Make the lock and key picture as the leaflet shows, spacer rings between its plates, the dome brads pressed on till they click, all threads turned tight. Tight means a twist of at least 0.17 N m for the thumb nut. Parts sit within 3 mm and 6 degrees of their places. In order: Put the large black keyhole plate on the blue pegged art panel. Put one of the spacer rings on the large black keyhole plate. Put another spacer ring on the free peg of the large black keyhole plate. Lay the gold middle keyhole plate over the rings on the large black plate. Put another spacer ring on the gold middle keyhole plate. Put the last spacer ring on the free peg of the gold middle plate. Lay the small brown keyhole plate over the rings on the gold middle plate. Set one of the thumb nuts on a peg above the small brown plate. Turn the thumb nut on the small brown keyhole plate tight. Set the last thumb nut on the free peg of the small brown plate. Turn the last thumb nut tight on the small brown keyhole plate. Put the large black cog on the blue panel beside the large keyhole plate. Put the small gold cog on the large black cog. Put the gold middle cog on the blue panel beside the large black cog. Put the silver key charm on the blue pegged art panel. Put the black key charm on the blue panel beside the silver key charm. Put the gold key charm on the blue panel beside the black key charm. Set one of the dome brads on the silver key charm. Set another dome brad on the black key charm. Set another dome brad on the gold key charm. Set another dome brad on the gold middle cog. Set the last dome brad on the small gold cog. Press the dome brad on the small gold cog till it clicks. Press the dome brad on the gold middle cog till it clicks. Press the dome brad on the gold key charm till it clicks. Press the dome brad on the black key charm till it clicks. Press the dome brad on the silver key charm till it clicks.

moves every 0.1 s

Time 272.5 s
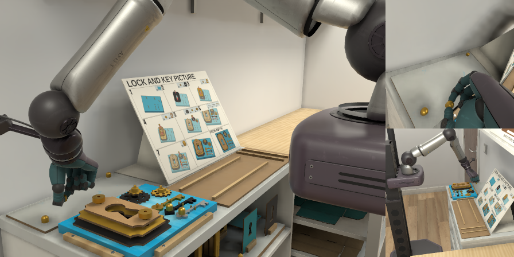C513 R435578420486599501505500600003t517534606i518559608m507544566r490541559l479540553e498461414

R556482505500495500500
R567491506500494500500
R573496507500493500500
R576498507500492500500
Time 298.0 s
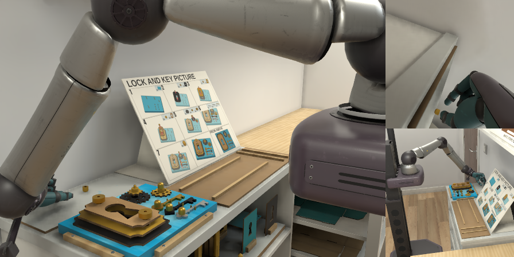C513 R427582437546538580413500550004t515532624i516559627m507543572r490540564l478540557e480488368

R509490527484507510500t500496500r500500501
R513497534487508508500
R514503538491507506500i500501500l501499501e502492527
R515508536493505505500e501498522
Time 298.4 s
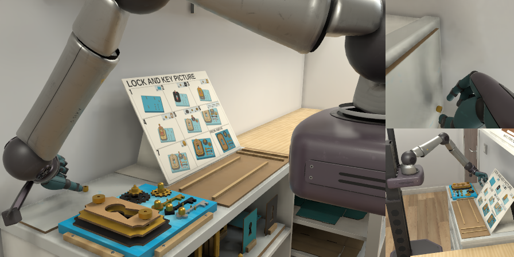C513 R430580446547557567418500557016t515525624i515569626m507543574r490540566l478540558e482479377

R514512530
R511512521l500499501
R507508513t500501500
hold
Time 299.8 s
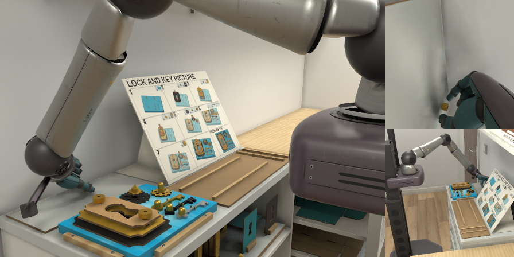C513 R433584454547560564419500559015t515526624i515569626m507543574r490540566l478539560e481481381

hold
R502500501t500505500i500496500
Rt500504500i500495500
Rt500504500i500495500
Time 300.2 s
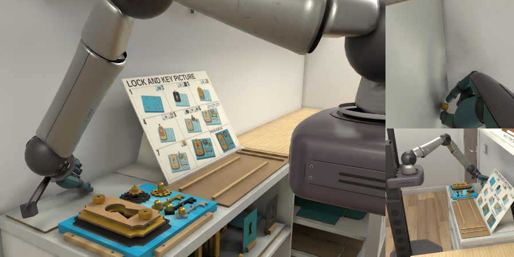C513 R433584454547560564419500559007t515532624i515564626m507543574r490540566l478539560e481481381

Rt500504500i501495500
Rt500504500i501495500
R501499500t500501499i500498499
Rt501505498i501494498m500500499r500500499l501501499
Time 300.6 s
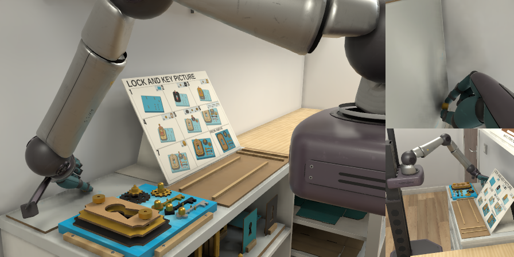C513 R434584454547560564419500559002t515534625i516560626m507543574r490540566l478539560e481481381

Rt501507497i501493497m500500497r500500497l501501497
hold
Rm500500497r500500497l501500497
Rm500500497r500500497l500500498
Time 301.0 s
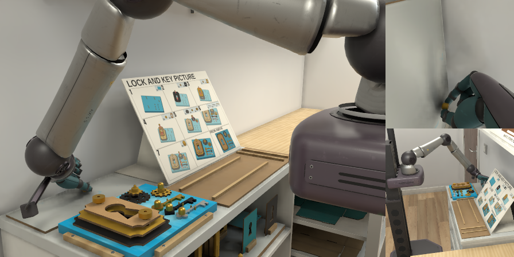C513 R433584454547560564419500559001t515535624i516559625m507544571r490540563l479540557e481481381

Rm500500497l500500498
Rm500500497r500500497l500500498
hold
Rm500500497r500501498l500501498
hold
R501497500
R501496500498500502500m500501499r500501499l500501499
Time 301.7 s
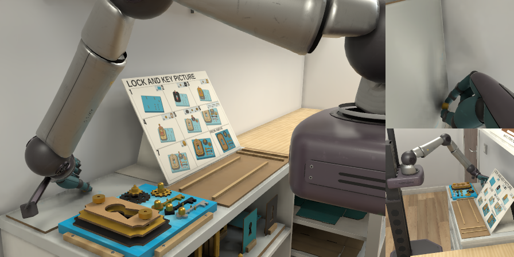C513 R433584454547560564419500559001t515535624i516559625m507544565r490541559l478541553e481481381

R501495499495500504500
R501495498489500508500
R501495496481500514500
R501494494474499519500
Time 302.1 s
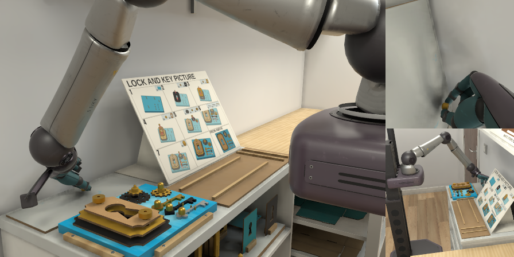C513 R433584453543569558419500559002t515535624i516559625m507545565r490541558l478541552e483475384

R501494493468499524500e519458524
R502494492466499525500e519462523
R502495493467499523500e515472516
R503497492469499521500e505486498
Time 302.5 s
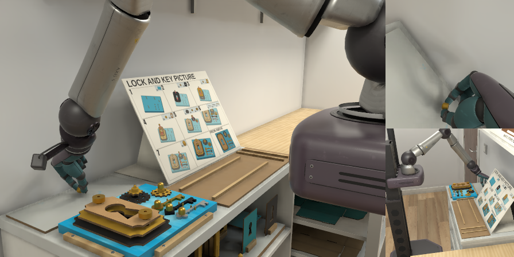C513 R432583450521593531419499558002t515535624i516559625m507545565r490541558l478541552e489463390

R503498493469499520500e497501485
R503499492466499522500e497506498
R502498492463499526500e502506524
R500498494461499529500
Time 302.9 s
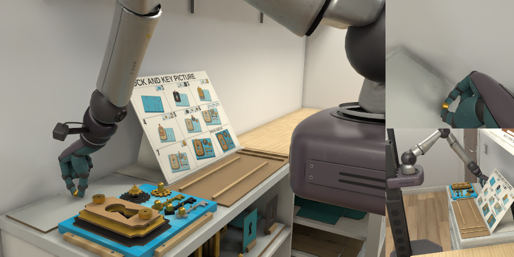C513 R432584446499600496418502557002t515535624i516559625m507545565r490541558l478541552e488463389

R501499495461499529500
R500501494464499526500
R500501494468499523500
R501501495475499518500
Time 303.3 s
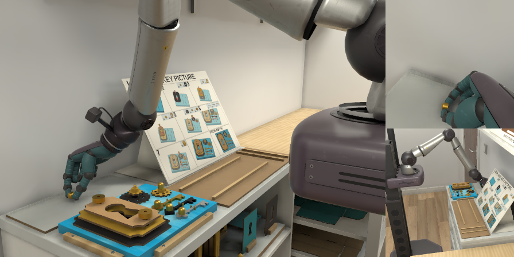C513 R430584443472587459417500556002t515535624i516559625m507545565r490541558l478541552e492467407

R501501497482499513500
R501500498
hold
hold
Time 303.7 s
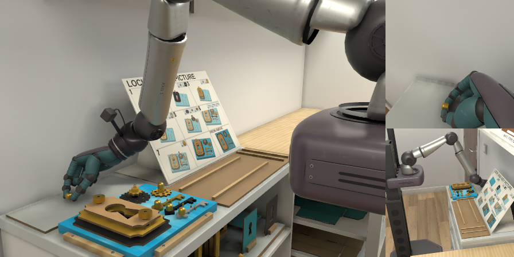C513 R430584441464576446417500556002t515535624i516559625m507545565r490541558l478541552e494471415

R501500500499500501500t502507499r499501499
R501500500
hold
R501499499502500498500
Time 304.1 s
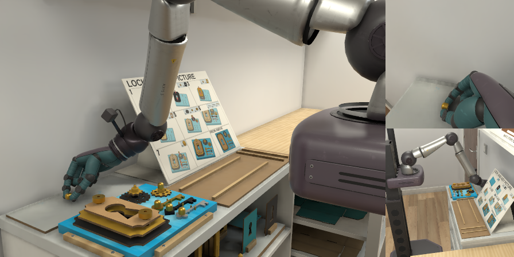C513 R430584441463575446417500556002t516535624i516559625m507545565r490542557l478541552e494472415

R500499498508500494500
R499499497513500491500
R499499497514500491500
R500500498511500493500t500504498i500497499
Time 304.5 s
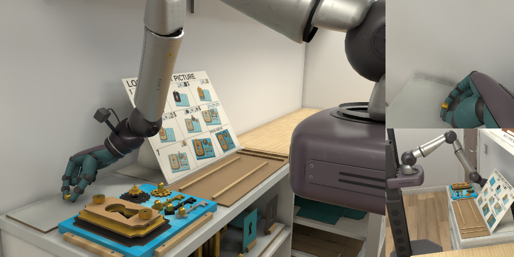C513 R430584441469583454417500556002t516535624i516559625m507545565r490542557l478541552e492469410

Rt500501500i500499500
Rt500498500i500502500
Rt500496500i500504500
Rt500496500
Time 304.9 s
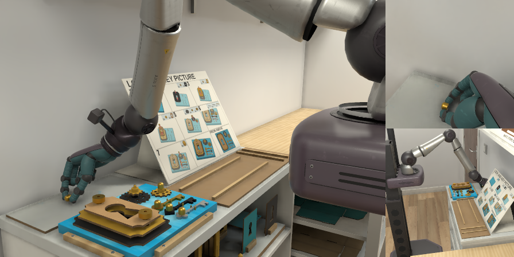C513 R430584441472586458417500556005t516533624i516561625m507545565r490542557l478541552e492468407

hold
Ri499500500
Ri500499500
Rt499498500
hold
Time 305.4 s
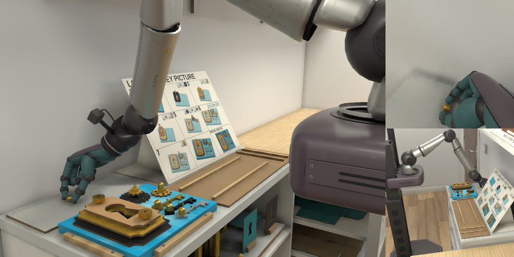C513 R430584441472586458417500556008t517531624i516563625m507545565r490542557l478541552e492468407

hold
hold
R501499500503500498500t499495500i500503500m500499503r500500502l500499502
R500497499506500496500i499504500m500499505l500499504
R499497498513500491500t498494500m499500504r500498506
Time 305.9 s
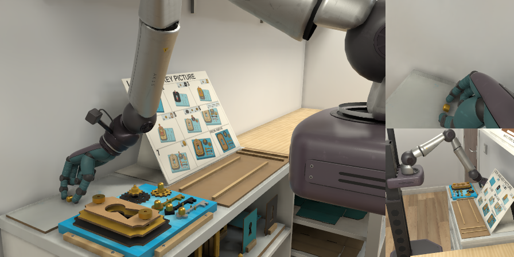C513 R430584441474588460417500556012t516527624i516565625m507544567r490542559l478541554e491467406

R499496496520501487500t498497500m499501504r500500504l501499504
R498496494529501481500t500501500m500501503r500501504l501499503
R497496493535501476500t500502500m500500502r500500502l501499503
R496497492540501472500m500500502r500500502
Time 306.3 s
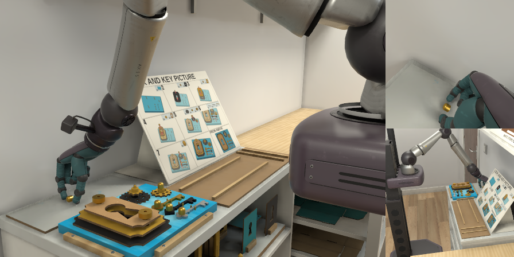C513 R430584440494599489417501556015t515526624i515567625m506544571r490541564l479539559e489463392

R495497493544501471500m500499503r500499502e496497463
R495498494546501470500m500500502e493509473
R496500494547502469500m500500502e486527473
R496502493546502468500e481544468
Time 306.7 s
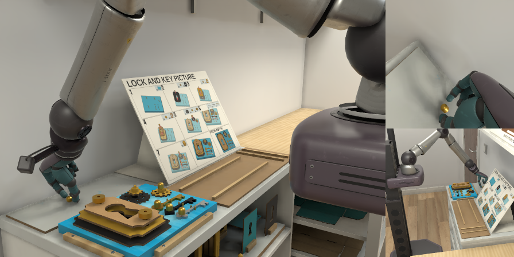C513 R429584441525590536418500558014t515526624i515567625m506544574r490541566l479539559e487465381

R498504492545502468500
R499506492542502470500
R500507494538502472500
R500507496532501477500
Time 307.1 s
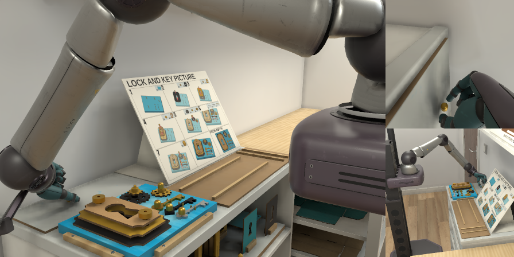C513 R429584440550554568419500559014t515526624i515567625m506544574r490541566l479539559e481483372

R500506497526501481500
R501505498520501486500
R501503498514501490500
R501502499508500494500
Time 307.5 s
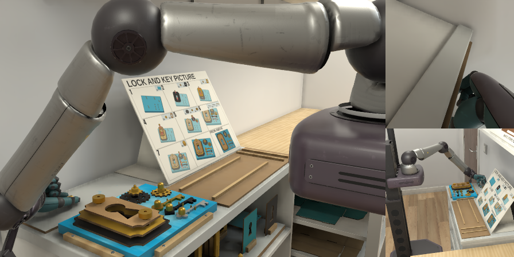C513 R429585440557530576420500560014t515526624i515567625m506544574r490541566l479539559e479499368

hold
hold
hold
hold
R502500501499500498500
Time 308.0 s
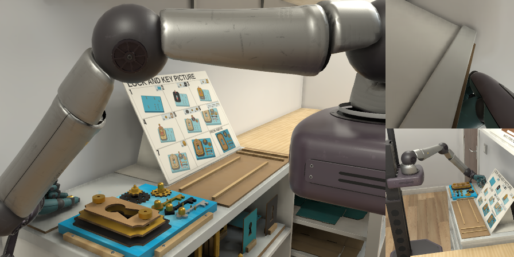C513 R429585440557528577420500560014t515526624i515567625m506544574r490541566l479539559e479502368

R501501501498500496500t500504500i500496500
hold
R501500501498500498500t500504500i500495500
Rt500504500i501495500
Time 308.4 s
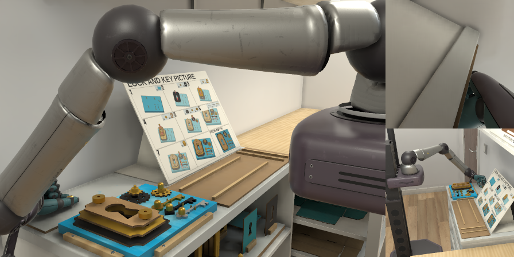C513 R429586440558527576420504560008t515530624i515563625m506544574r490541566l479539559e479502369

Ri501495500
Rt500504500i501495500
Rt500504500i501495500
Rt499500500i500499500
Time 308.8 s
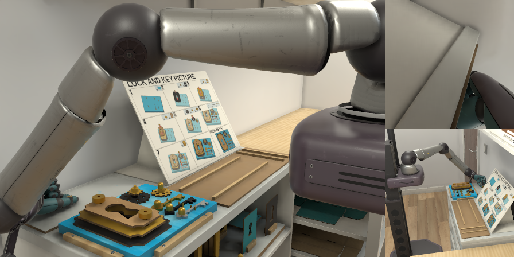C513 R429586440558527576420504560003t515533625i516559626m506544574r490541566l479539559e479501369

Rt500504499i500495498m500500499r500500499
Rt501506498i501492497m500500497r500500497l501500497
Rt501507498
Rt501506499i501495499m500500497r500500497
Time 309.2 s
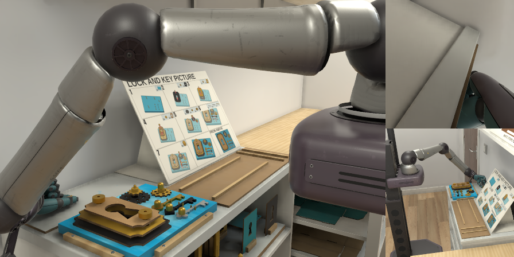C513 R429586440558528576420504560002t515534624i516557625m506544572r490541563l479539557e479501369

Rt501505499m500500497r500500497l500501498
Rm500500497r500501498
hold
hold
R501498500
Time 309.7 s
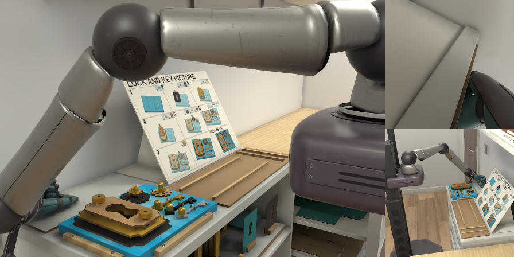C513 R429586440558527576420504560002t515534625i516558626m506544569r490541561l479540555e479501369

R502497500
R502495500497500503500
R502494501492500506500e500480500
R503493502485500511500e502463503
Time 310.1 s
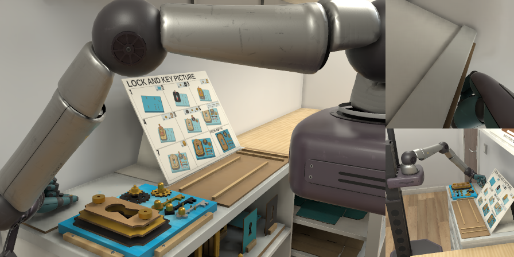C513 R429585440558531576420504560002t515534625i516558626m506544569r490541561l479540555e479499369

R504492503479500516500e504450509
R507491505472500521500e508437516
R509491506467500525500
R512491508464500527500
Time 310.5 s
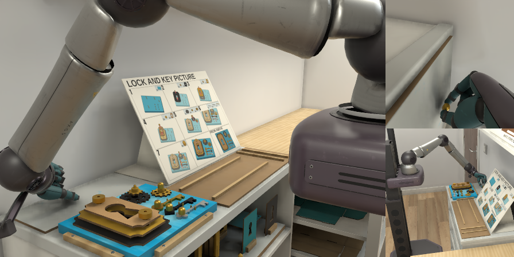C513 R430584441549559564419504558002t515534625i516558626m506544569r490541561l479540555e481481373

R515492508462500529500m500500499
R517492510460500529500t501506498i501494498r500500499l500500499e522446531
R519494511460500529500t501507498i501493498m500500498
R521495511461500527500t501508498i501492498m500500498r500501498l500501498e506486498
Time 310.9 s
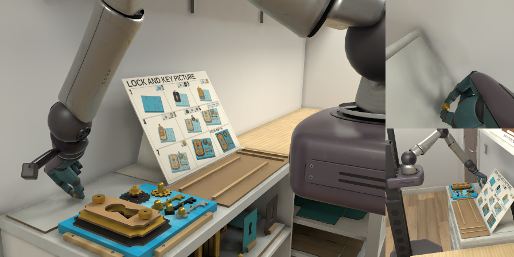C513 R433583443524591533418502557002t515534624i516558626m507544568r490541560l478540554e487463381

R521496510464500525500m500500498r500501498e500501497
R520496510467499523500i501492497m500500498r500501498e499505511
R518496511469499523500
R516496511474499520500
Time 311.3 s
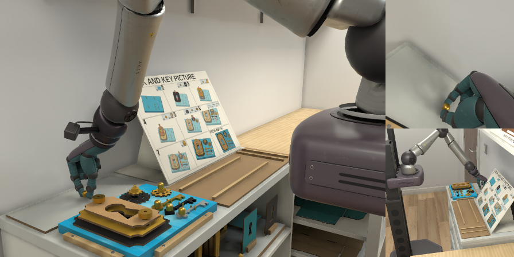C513 R438583444500600496417502556002t515534625i516557626m507544565r490542558l478541553e488463383

R514497510479500516500
R509498506486500511500
Rt501506499i501495499
R503499501t500505499m500500501r500499501
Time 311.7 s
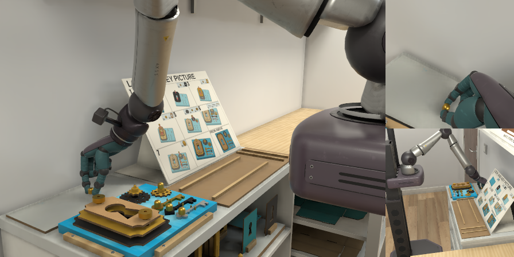C513 R441582446486597478417500556002t515534625i516557626m507544565r490542558l478541553e489464394

Rm500500502r500499502l501499501
hold
Rm500500502l500499501
hold
R502494500
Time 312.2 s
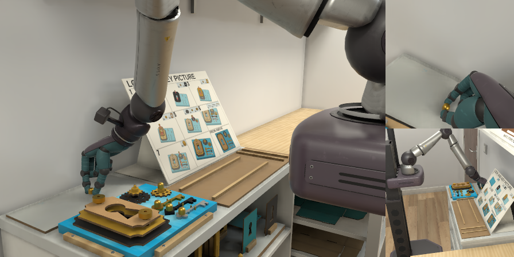C513 R441582446485596477417500556002t515534625i516558626m507544568r490541560l478540554e489464394

R502485500
R508474499
R515467497
R528468494
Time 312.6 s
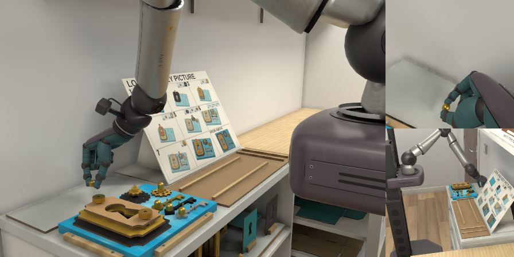C513 R442578446485596477417500556002t515534625i516558626m507544568r490541560l478540554e492458393

R542476491
R553486489
R560494487501500499500
R555500488
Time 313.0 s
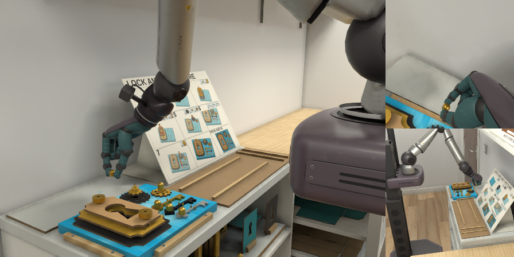C513 R454571443485596478417500556002t515534625i516558626m507544568r490541560l478540554e497450391

R545504491t502506498
R529505494t502507498i501493498
Rt501506498i500494498m500500499l501501500
R508502499t500505499
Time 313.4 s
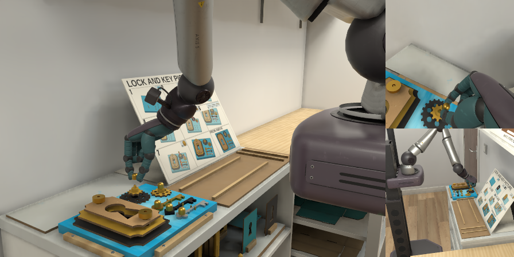C513 R467572440486597479417500556002t516534624i516558626m507544568r490541560l478540554e497449391

Rm500499500
Rm500500501l500500501
hold
hold
R500501499
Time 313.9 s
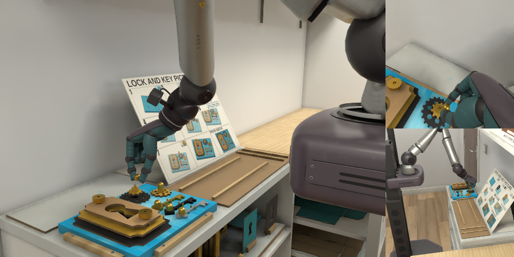C513 R468572440486597478417500556002t515534625i516557626m507544568r490541560l478541555e497449391

R498503497
R497504495
R497505495
R499505496
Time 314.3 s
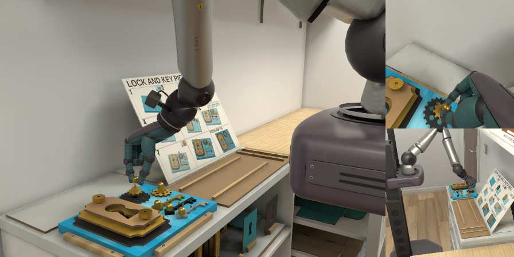C513 R467573439486597478417500556002t515534625i516557626m507544568r490541560l478541555e496450391

R500505498
R501505499
Ri501495498
R501502500t500503499i500498499
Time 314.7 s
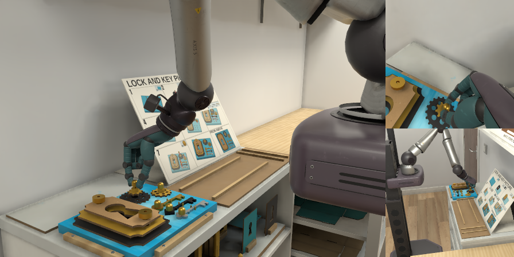C513 R467575438486597478417500556002t515534625i516557626m507544568r490541560l478541555e495452391

R501501500t500499500i500501500
R501501500t500497500i500502500
Rt500495500i499504500
R501495500i499504500
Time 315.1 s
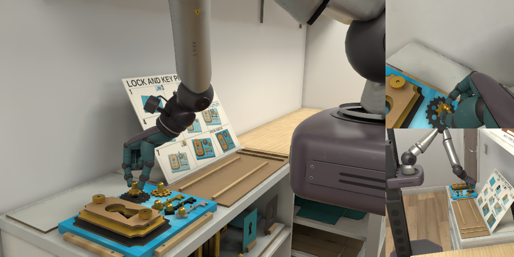C513 R467575438486597478417500556005t515531625i516559626m507544568r490541560l478541555e495452391

R502487500t500499500i499504500m500500502r500500502l500500501
R502479500t500501500i500502500l500499503
R502476500m500500502l501498503
R501480500m499500502r500500502l501499503
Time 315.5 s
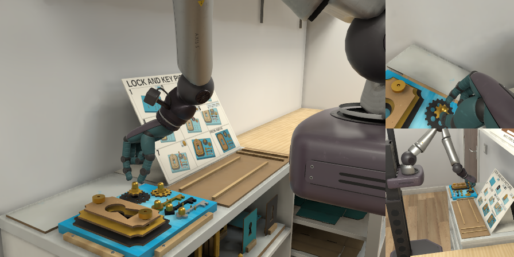C513 R467571438486597478417500556009t515530625i515563626m507544570r490541562l478539557e498448390

R501487501t500501500m499500502r500500502l500500502
Rm500500502r500500502
Rm500500502r500500502l500500501
hold
